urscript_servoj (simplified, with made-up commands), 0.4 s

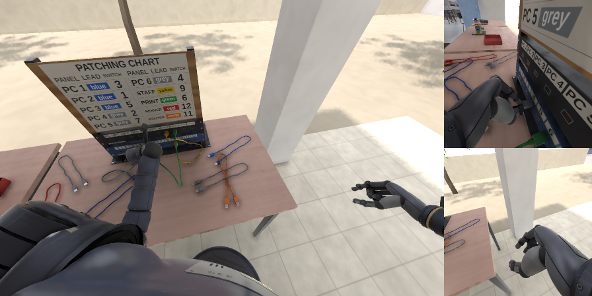R joints -12 41 25 118 73 -69 25, 444 -338 993, 9 64 -76, 99 -14 0, 17, tips 15 25 124, 15 69 126, 6 43 74, -10 40 66, -22 39 60. L joints 1 13 20 105 -35 -85 114, 433 552 882, 54 35 -76, 54 -84 0, 0, tips 14 -39 123, 16 -56 125, 7 -44 64, -10 -41 57, -22 -41 51. Torso joints 753. Base. Head 18 50. Camera 117 22 1461, 62 20 -76, 31 -95 0
right: servoj([-0.2039, 0.7217, 0.4386, 2.0541, 1.2821, -1.2057, 0.4316])
right: rq_move(211)
right: set_thumb([0.015, 0.025, 0.124])
right: set_index([0.015, 0.069, 0.126])
right: set_middle([0.006, 0.043, 0.074])
right: set_ring([-0.010, 0.040, 0.066])
right: set_little([-0.022, 0.039, 0.060])
left: servoj([0.0141, 0.2225, 0.3432, 1.8279, -0.6022, -1.4775, 1.9964])
left: rq_move(255)
left: set_thumb([0.014, -0.039, 0.123])
left: set_index([0.016, -0.056, 0.125])
left: set_middle([0.007, -0.044, 0.064])
left: set_ring([-0.010, -0.041, 0.057])
left: set_little([-0.022, -0.041, 0.051])
set_torso([0.753])
set_base([0.000, 0.000, 0.0000])
set_head([0.3182, 0.8692])

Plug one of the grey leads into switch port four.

right: servoj([-0.2085, 0.7201, 0.4437, 2.0564, 1.2847, -1.2056, 0.4291])
right: set_thumb([0.015, 0.024, 0.124])
right: set_little([-0.021, 0.039, 0.060])
left: servoj([-0.0374, 0.2259, 0.3504, 1.8908, -0.5790, -1.4666, 1.9963])
left: rq_move(236)
left: set_thumb([0.015, -0.027, 0.124])
left: set_index([0.015, -0.066, 0.125])
left: set_middle([0.006, -0.043, 0.070])
left: set_ring([-0.010, -0.041, 0.062])
left: set_little([-0.021, -0.040, 0.057])
set_base([0.000, 0.000, -0.0021])
